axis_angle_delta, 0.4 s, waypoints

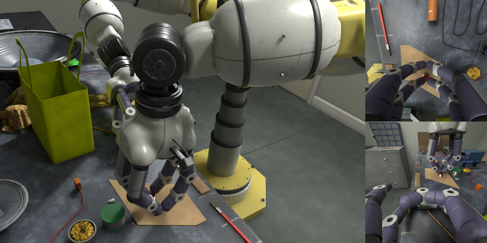R 601 343 50, 0 93 -38, 100 -1 0, 57, tips 29 -117 235, 29 -35 156, -29 44 238, -29 -39 239. L 686 554 45, 0 0 -100, 100 5 0, 0, tips 30 11 234, 29 -12 234, -29 -15 235, -29 15 235. Camera 893 975 569, -44 -70 -56, -87 48 7

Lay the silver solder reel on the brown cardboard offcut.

right position: 0.0 0.0 0.0; gripper: 5.6; thumb: 0.0 0.0 0.0; index: 0.0 0.0 0.0; middle: 0.0 -0.4 -0.1; ring: 0.0 0.4 -0.1
left position: 0.0 0.0 0.0; gripper: 1.8; thumb: 0.0 1.1 0.1; index: 0.0 -1.0 0.0; middle: 0.0 -0.7 -0.1; ring: 0.0 0.7 -0.1
